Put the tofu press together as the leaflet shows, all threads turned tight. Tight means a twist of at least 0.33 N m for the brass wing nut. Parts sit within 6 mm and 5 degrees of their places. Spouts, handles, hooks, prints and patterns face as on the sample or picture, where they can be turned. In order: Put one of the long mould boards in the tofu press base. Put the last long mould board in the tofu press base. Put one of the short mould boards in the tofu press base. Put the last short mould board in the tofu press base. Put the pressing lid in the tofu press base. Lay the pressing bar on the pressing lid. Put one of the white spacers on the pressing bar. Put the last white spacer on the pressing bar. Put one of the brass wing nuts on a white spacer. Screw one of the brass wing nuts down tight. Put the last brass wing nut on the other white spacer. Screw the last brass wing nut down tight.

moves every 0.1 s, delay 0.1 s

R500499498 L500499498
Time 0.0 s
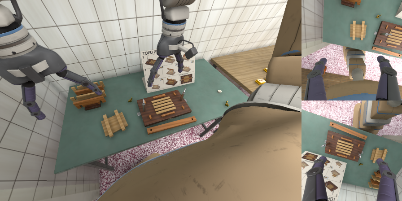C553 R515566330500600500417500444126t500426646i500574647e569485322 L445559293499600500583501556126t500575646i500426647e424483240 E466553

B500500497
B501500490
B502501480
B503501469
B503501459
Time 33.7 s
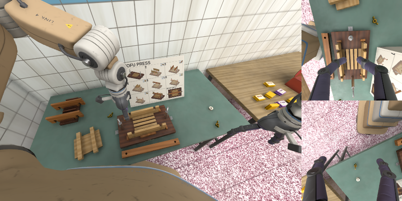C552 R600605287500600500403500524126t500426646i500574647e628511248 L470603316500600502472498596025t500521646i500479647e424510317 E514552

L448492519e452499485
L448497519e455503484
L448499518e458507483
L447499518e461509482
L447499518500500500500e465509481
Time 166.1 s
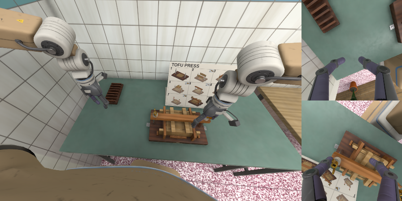C552 R560610306500600500408500461093t500443646i500554647e602519279 L439605327500600500587500451033t500525646i500475646e395512307 E514552

R480499503t500503500
R484499510
R490499516t500503500
R498499519e487499505
R506499519e493497502
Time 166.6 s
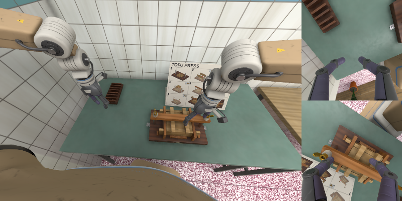C552 R553611311500600499408500462090t500447646i500554647e594520282 L440605327500600500587500451033t500525646i500475646e396512307 E514552

R514499515
R519499509
R521499501t500498500
R521499493t500497500
R517499486
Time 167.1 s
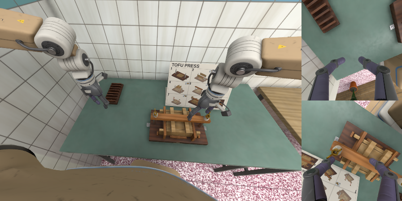C552 R560611316500600500408500461089t500448646i500554647e595520282 L440605327500600500587500451033t500525646i500475646e396512307 E514552

R512499481t500497500
R503499478t500497500
R495499478
R487499482
R482499489
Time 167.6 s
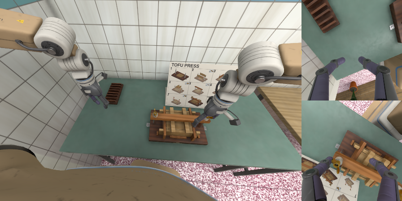C552 R562611307500600500408500461094t500443646i500554647e602519278 L439605327500600500587500451033t500525646i500475646e395512307 E514552

R480499497t500502500
R480499504t500503501
R485499511t500504501
R490499517t500505501
R498499519t500504500
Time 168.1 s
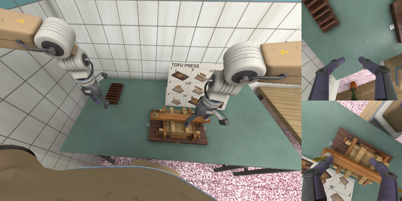C552 R553611309500600500408500462092t500444647i500554647e595520282 L440605327500600500587500451033t500525646i500475646e396512307 E514552

R507499518
R514499514
R519499508t500498500
R521499500
R521499493t500496499
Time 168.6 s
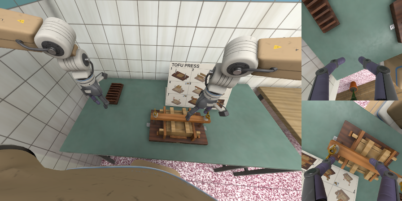C552 R558611316500600500408500461088t500449647i500554647e594520282 L440605327500600500587500451033t500525646i500475646e396512307 E514552

R517499485t500496499
R510499480t500496499e513497493
R502499478e509498495
R494499479e503498498
R487499484
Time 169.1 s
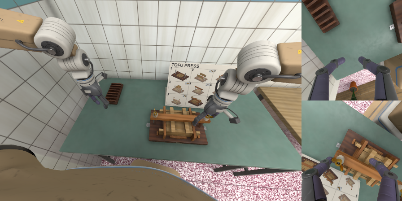C552 R563611309500600500408500461093t500443645i500554647e602519279 L439605327500600500587500451033t500525646i500475646e395512307 E514552

R482499490
R480499497t500502501
R480499505t500504501
R485499512t500505501
R492499517t500505501
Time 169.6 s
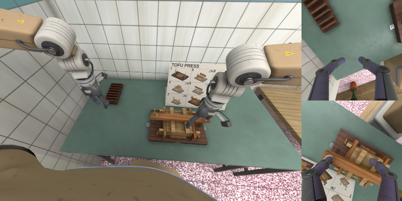C552 R554611307500600500408500461094t500443646i500554647e597520281 L439605327500600500587500451033t500525646i500475646e395512307 E514552

R498499515t500503500
hold
R501499501
hold
Rt500498500
R503499503t500497500
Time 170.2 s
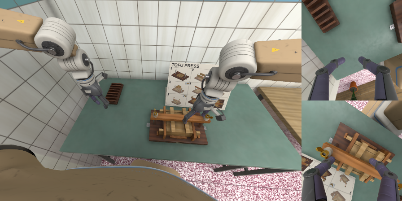C552 R553611312500600500408500462088t500448646i500554647e593520283 L440605327500600500587500451033t500525646i500475646e396512307 E514552

R507499509
R512499511t500497500
R518499508t500497500
R521499500t500496499
R520499493
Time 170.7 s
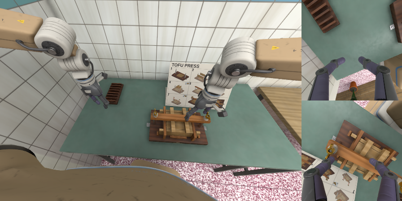C552 R557611316500600500408500461090t500447646i500554647e594520282 L440605327500600500587500451033t500525646i500475646e396512307 E514552

R516499486
R510499481
R503499479
R496499480
R489499483
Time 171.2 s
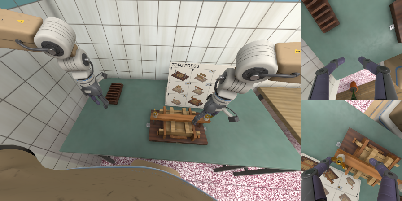C552 R563612310500600500408500461094t500443645i500554647e602520279 L439605327500600500587500451033t500525646i500475646e395512307 E514552

R484499487t500502501e491498504
R481499494t500503501
R480499502t500504501
R483499510t500505501
R488499515t500505501
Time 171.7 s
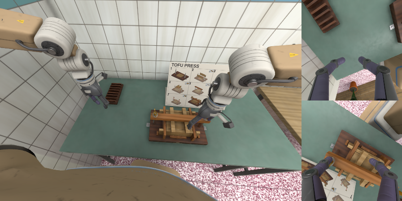C552 R556612306500600500408500461095t500442646i500554647e597520281 L439605327500600500587500451033t500525646i500475646e395512307 E514552

R496499518t500504500
R504499518
R511499515
R517499510
R515495504t500497500
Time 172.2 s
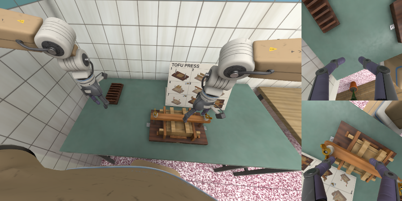C552 R554612315500600500408500461088t500449646i500554647e592520283 L440605327500600500587500451033t500525646i500475646e396512307 E514552

R506488501t500496500
R504484500500496500500t500508500i500488500
R510484499500489500500t500510500
R520489497500483500500i500488500
R527494497500480500500t500506500i500488500
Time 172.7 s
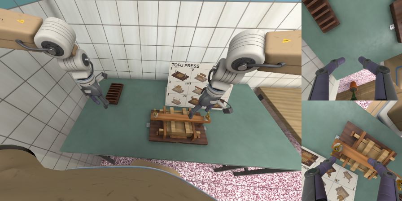C552 R559607317500600500411500455075t500454646i500546647e595517281 L440605327500600500587500451033t500525646i500475646e396512307 E514552

R526498497500480500500i500488500
R522499498500480500500t500503500i500488500
R515499498500476500500t500511500i500488500e504495496
R508499498500468500500t500512500i500488500e499491497
R502499499501462500500t500512500i500488500
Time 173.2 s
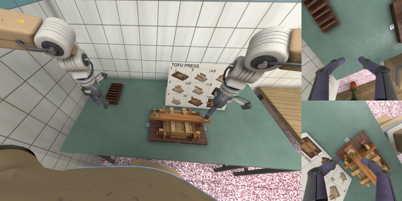C552 R570606316500600499433499426051t500463646i500530647e601514277 L439605327500600500587500451033t500525646i500475646e395512307 E514552

R500499499501459500500t500513500i500495500
R500499499500459500500t500506500i500495500
R500499498500459500500t500506500
R500499498500459500500t500503499i500494499
R500498498500458500500t500509497i500486496
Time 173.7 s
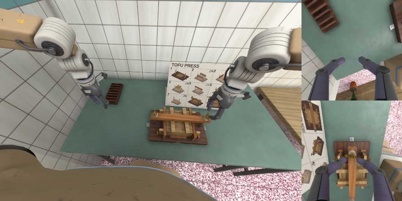C552 R571606316500600500496500400024t500478647i500519647e600511276 L440605327500600500587500451033t500525646i500475646e395512307 E514552

R501498499500460500500t500502500i500500499
R501499499501460500500i500503501e498500501
R501499499501459501500t500497501
R501499498500458501500e501503501
R501499498500459500500
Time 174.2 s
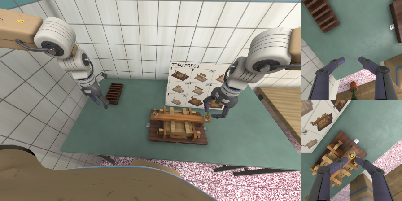C552 R571606316500600500564500423018t500482646i500517646e599509276 L440605327500600500587500451033t500525646i500475646e396512307 E514552

R500499499500459500500e499503502
R500498499500468500500e501505502
R500499499500483500500
hold
hold
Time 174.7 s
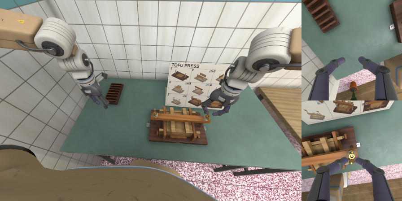C552 R571606316500600499596500471019t500481646i500518647e599510276 L440605327500600500587500451033t500525646i500475646e395512307 E514552

hold
R501504498500503500500
R501510498500507500500
R501512498500513500500
R500510498501518500500
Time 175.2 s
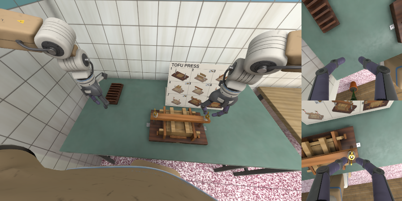C552 R571608316500600499595500468019t500481646i500518647e599511277 L440605327500600500587500451033t500525646i500475646e396512307 E514552

R500505499501525500500
R500502498500533500500
R501499499500540500500
R501499498500546500500
R501499499500549500500
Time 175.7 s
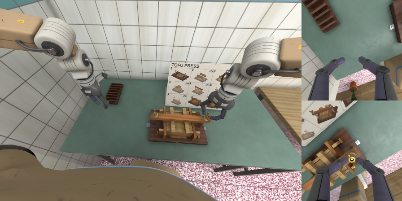C552 R570611316500600500567500426019t500481646i500518647e601516278 L440605327500600500587500451033t500525646i500475646e395512307 E514552

R500499499500551500500
R500499499500550500500
R500499498500550500500e501507501
R500499498500550500500e499502501
R500499498500551500500e498500501
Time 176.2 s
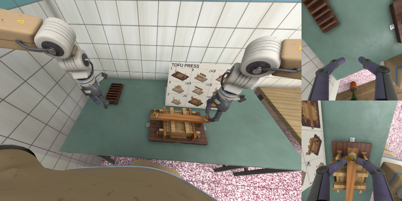C552 R571611316500600500487500401020t500481646i500518647e603520278 L439605327500600500587500451033t500525646i500475646e395512307 E514552

R500499499500550500500
R500499499500551500500t500501500e498500501
R500499499500550500500
R500499499500551500500e499501501
R500499499500551500500t500502500i500499499e498499501
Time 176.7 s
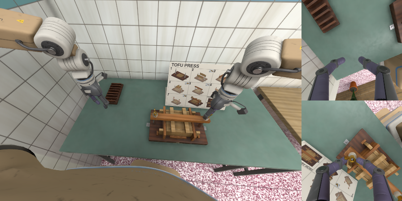C552 R571611316500600500415500448022t500480646i500519647e603520278 L439605327500600500587500451033t500525646i500475646e395512307 E514552

R500499499500550500500
R500499499500540500500
R500499499500529500500t500503499e499502501
R500499499500516500500i500498499
Rt500504499i500497499
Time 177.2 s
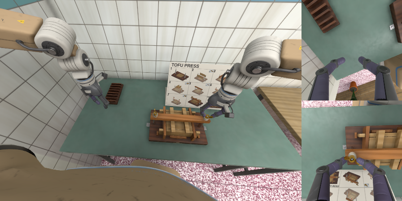C552 R571611316500600500401500517023t500480647i500520647e603521278 L439605327500600500587500451033t500525646i500475646e395512307 E514552

hold
Ri500497499
R500498499500502501500t500498499i500503499
R500498499500496501500t500497499i500504499
R500495499501489500500t500496499i500505499
R501484499501491500500i500505500
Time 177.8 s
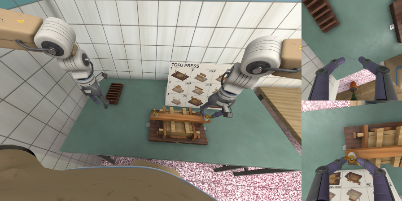C552 R570611316500600499402500518025t500479646i500521646e603521278 L439605327500600500587500451033t500525646i500475646e395512307 E514552

R502471498t500493500i500508500e496478495
R507461493t500482500i500518500e500470489
R514459486t500482500i500518500e506467482
R525469474e520475474
R536481464i500506500e532485467
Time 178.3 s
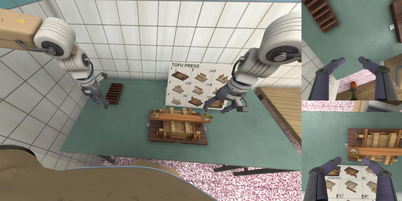C552 R573597314500600500400500510058t500462646i500537646e605509273 L440605327500600500587500451033t500525646i500475646e396512307 E514552

R541492460
R541497461
R535499465
R527499472
R515499484
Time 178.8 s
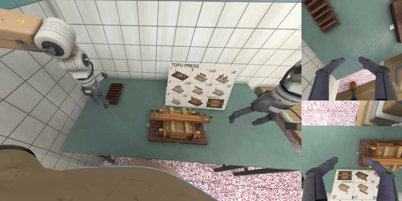C552 R592592296499600501400499510069t500457646i500543646e623506254 L439605327500600500587500451033t500525646i500475646e395512307 E514552

R506499493
R501499498
hold
hold
hold
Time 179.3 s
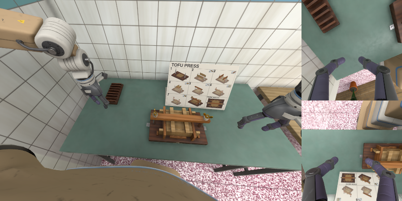C552 R596592292499600500400499510069t500457646i500543646e626507250 L439605327500600500587500451033t500525646i500475646e395512307 E514552

hold
R499499499
hold
hold
hold
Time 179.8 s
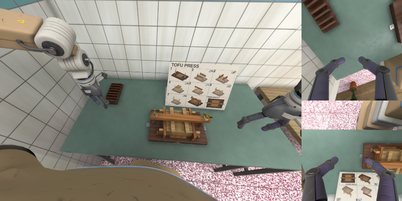C552 R596592292500600500400500510069t500457646i500543646e626507250 L439605327500600500587500451033t500525646i500475646e395512307 E514552

hold
hold
hold
hold
hold
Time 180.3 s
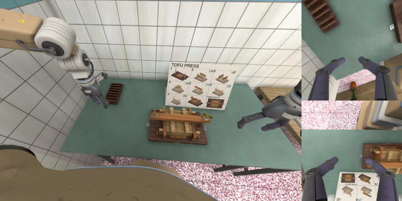C552 R596592292500600500400500510069t500457646i500543646e626507250 L439605327500600500587500451033t500525646i500475646e395512307 E514552

done
